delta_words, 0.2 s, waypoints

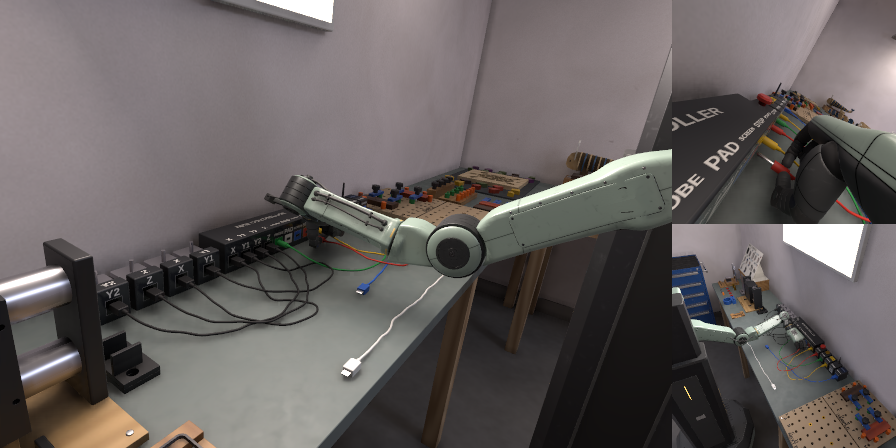R 3 409 1023, 4 94 34, 54 -31 79, 0, tips 23 42 128, 24 69 131, 8 54 75, -14 52 68. Base. Camera 425, 3 33 94, 100 -9 0

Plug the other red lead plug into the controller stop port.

R left 1 up 3 away 2 ccw 1 close 1t501503499i501497499m500500500r500500500 B500500500
